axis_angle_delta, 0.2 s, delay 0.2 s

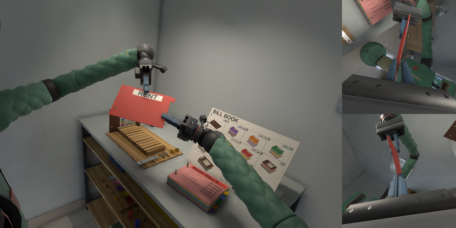R 661 107 298, -45 85 27, 41 47 -78, 1. L 657 225 368, -42 -67 -62, -41 -47 78, 14. Base. Camera 139 -436 605, 67 65 -36, 72 -68 10

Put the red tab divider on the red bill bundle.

right position: 0.3 -0.8 -0.5; rotation: -0.36 0.64 -0.67 1.5; gripper: 0.0
left position: 1.7 3.2 1.8; rotation: 0.45 -0.53 0.72 1.4
base: 0.0 0.0 0.0
